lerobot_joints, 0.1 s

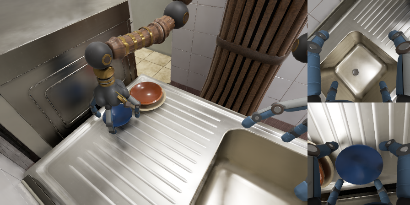R joints -4 21 -3 76 1 -97 53, 695 -180 39, 0 0 -100, 69 -72 0, 145, tips 0 -83 179, 82 0 179, 0 82 179, -82 0 179. L joints 13 -1 13 128 25 -102 81, 574 356 242, 50 -20 -84, 5 -96 26, 195, tips 0 110 179, 110 0 179, 0 -110 179, -110 0 179. Torso joints 581. Camera 890 276 593, -46 -51 -73, -72 70 -4
{"right_j1.pos": -3.7, "right_j2.pos": 21.2, "right_j3.pos": -2.7, "right_j4.pos": 75.8, "right_j5.pos": 1.0, "right_j6.pos": -97.1, "right_j7.pos": 52.8, "right_grip.pos": 74, "right_thumb_x.pos": 0.0, "right_thumb_y.pos": -82.8, "right_thumb_z.pos": 179.1, "right_index_x.pos": 82.0, "right_index_y.pos": 0.0, "right_index_z.pos": 178.9, "right_middle_x.pos": -0.1, "right_middle_y.pos": 81.8, "right_middle_z.pos": 178.8, "right_ring_x.pos": -81.8, "right_ring_y.pos": -0.1, "right_ring_z.pos": 178.8, "left_j1.pos": 13.4, "left_j2.pos": -1.1, "left_j3.pos": 12.7, "left_j4.pos": 127.7, "left_j5.pos": 24.5, "left_j6.pos": -102.3, "left_j7.pos": 81.2, "left_grip.pos": 100, "left_thumb_x.pos": 0.0, "left_thumb_y.pos": 109.8, "left_thumb_z.pos": 178.8, "left_index_x.pos": 109.8, "left_index_y.pos": 0.0, "left_index_z.pos": 178.8, "left_middle_x.pos": 0.0, "left_middle_y.pos": -109.8, "left_middle_z.pos": 178.8, "left_ring_x.pos": -109.8, "left_ring_y.pos": 0.0, "left_ring_z.pos": 178.8, "t1.pos": 580.8}

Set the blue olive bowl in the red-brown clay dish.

{"right_j1.pos": -3.7, "right_j2.pos": 21.5, "right_j3.pos": -2.7, "right_j4.pos": 75.7, "right_j5.pos": 1.0, "right_j6.pos": -97.2, "right_j7.pos": 52.9, "right_grip.pos": 74, "right_thumb_x.pos": 0.0, "right_thumb_y.pos": -82.3, "right_thumb_z.pos": 179.1, "right_index_x.pos": 82.1, "right_index_y.pos": 0.0, "right_index_z.pos": 178.8, "right_middle_x.pos": -0.1, "right_middle_y.pos": 82.2, "right_middle_z.pos": 178.8, "right_ring_x.pos": -82.2, "right_ring_y.pos": -0.1, "right_ring_z.pos": 178.7, "left_j1.pos": 13.4, "left_j2.pos": -1.0, "left_j3.pos": 12.7, "left_j4.pos": 127.7, "left_j5.pos": 24.5, "left_j6.pos": -102.3, "left_j7.pos": 81.2, "left_grip.pos": 100, "left_thumb_x.pos": 0.0, "left_thumb_y.pos": 109.8, "left_thumb_z.pos": 178.8, "left_index_x.pos": 109.9, "left_index_y.pos": 0.0, "left_index_z.pos": 178.8, "left_middle_x.pos": 0.0, "left_middle_y.pos": -109.9, "left_middle_z.pos": 178.8, "left_ring_x.pos": -109.9, "left_ring_y.pos": 0.0, "left_ring_z.pos": 178.8, "t1.pos": 580.8}
